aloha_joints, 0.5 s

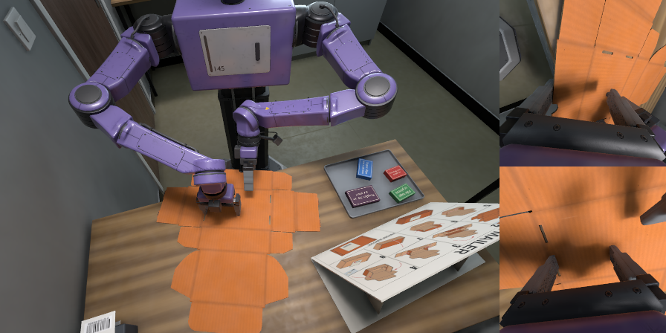R joints 86 28 75 93 -69 -87 98, 490 -77 855, 1 0 -100, 11 99 0, 94. L joints 81 26 72 125 -109 -99 43, 393 15 870, 49 -4 -87, 87 -8 49, 94. Torso joints 772. Base. Camera 839 37 1579, -57 -2 -82, 3 100 -5
[1.412, 0.449, 1.257, 2.180, -1.894, -1.731, 0.754, 1.00, 1.504, 0.493, 1.302, 1.632, -1.211, -1.516, 1.708, 1.00, 0.772, 0.000, 0.000, 0.000]

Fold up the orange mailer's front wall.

[1.501, 0.561, 1.343, 2.209, -1.893, -1.722, 0.641, 1.00, 1.482, 0.491, 1.295, 1.623, -1.237, -1.495, 1.688, 1.00, 0.772, 0.000, 0.000, 0.000]
